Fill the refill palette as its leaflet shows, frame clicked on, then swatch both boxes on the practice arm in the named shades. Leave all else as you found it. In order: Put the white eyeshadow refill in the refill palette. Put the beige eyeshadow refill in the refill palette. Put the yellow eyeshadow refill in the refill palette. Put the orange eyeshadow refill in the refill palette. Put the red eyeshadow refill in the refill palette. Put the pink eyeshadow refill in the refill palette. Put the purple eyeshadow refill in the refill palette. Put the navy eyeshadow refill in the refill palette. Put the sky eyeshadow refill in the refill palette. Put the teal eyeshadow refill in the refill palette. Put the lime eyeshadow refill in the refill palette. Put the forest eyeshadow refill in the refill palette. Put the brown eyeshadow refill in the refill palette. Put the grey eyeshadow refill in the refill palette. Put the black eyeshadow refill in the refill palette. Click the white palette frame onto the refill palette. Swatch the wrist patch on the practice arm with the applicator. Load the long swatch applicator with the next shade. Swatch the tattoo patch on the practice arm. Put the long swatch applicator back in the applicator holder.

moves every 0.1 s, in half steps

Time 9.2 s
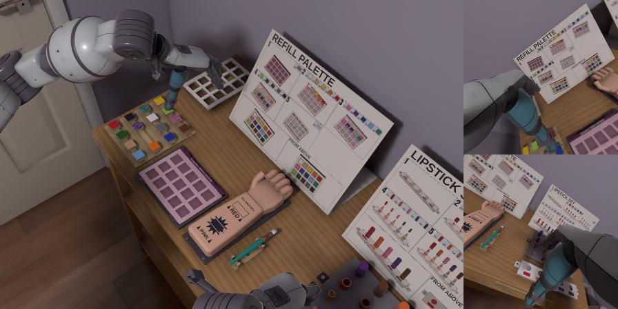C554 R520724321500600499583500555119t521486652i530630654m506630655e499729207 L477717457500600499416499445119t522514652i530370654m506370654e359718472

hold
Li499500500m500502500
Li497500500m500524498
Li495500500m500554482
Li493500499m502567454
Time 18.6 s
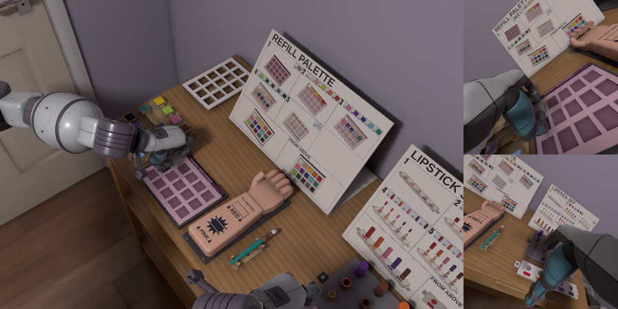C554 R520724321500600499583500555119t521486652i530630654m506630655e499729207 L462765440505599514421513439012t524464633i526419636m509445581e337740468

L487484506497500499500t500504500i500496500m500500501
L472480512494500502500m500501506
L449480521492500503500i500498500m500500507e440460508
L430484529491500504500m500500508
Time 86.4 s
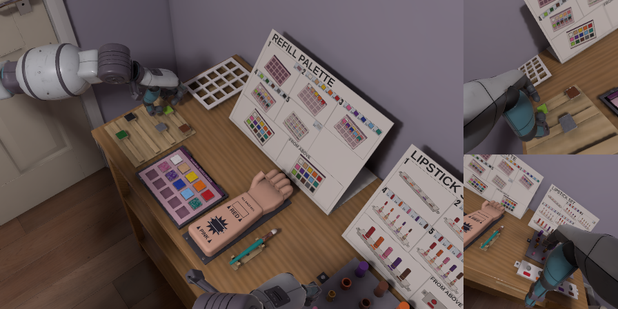C554 R520724321500600499583500555119t521486652i530630654m506630655e499729207 L453762486500600498421499439016t524468633i526416635m509446593e318728470

L497518495
L498518497
L500512500
hold
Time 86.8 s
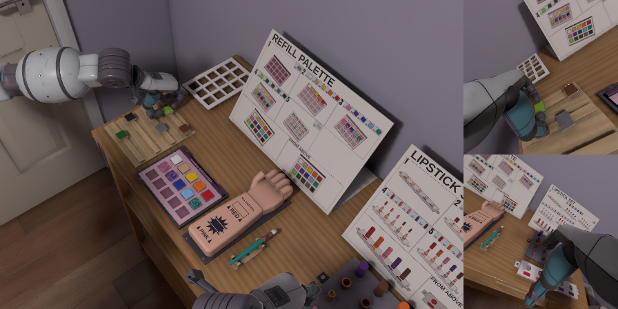C554 R520724321500600499583500555119t521486652i530630654m506630655e499729207 L452766486500600498421499439016t524468633i526416635m509446593e317729469

L500502500
hold
hold
Lt500497500i501503500
Lt500495500i501505500
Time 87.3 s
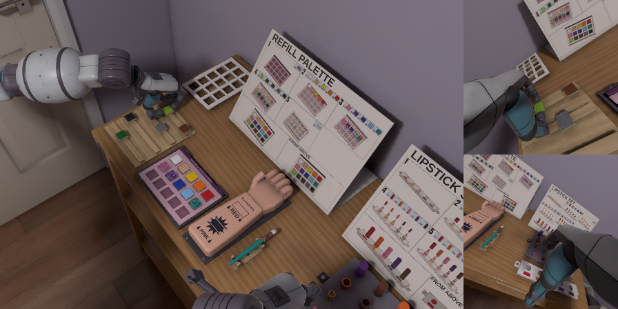C554 R520724321500600499583500555119t521486652i530630654m506630655e499729207 L452766486500600499421499439014t524466633i526418635m509446593e317729469

hold
Li500504500
Lt500501500i500501500
Lm500500499
Lt500500499i500503499m500500496
Lt500498499i500504499
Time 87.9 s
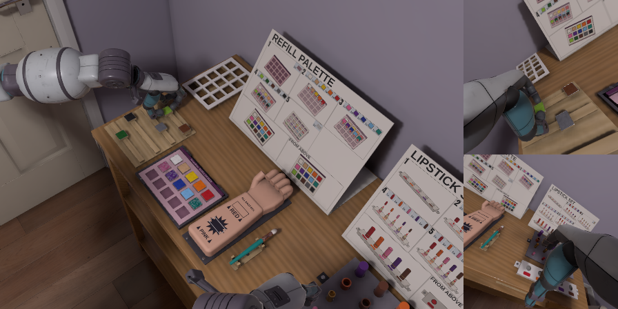C554 R520725321500600499583500555119t521486652i530630654m506630655e499729207 L452766486500600499421499439011t524464633i526421635m509446592e317729469

L500496500t500497499m500500496
L500488500m500500496
L500482490t500496499i501504499m500500496
L498478472503500498500m500500496
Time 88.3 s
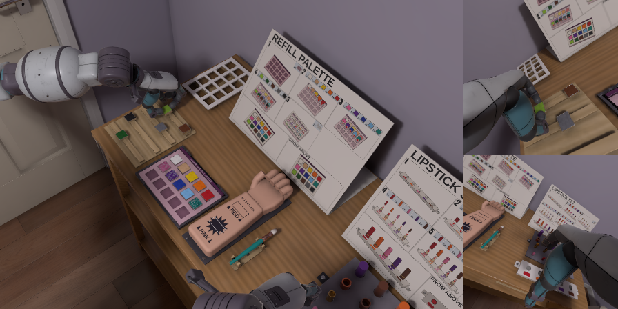C554 R520725321500600499583500555119t521486652i530630654m506630655e499729207 L452764485500600499421499439011t524465633i526422635m509446586e317729469

L493480444506498498500m500500496e494486502
L489482415506498498500
L490488395506500498500m500499497
L490494388508500497500
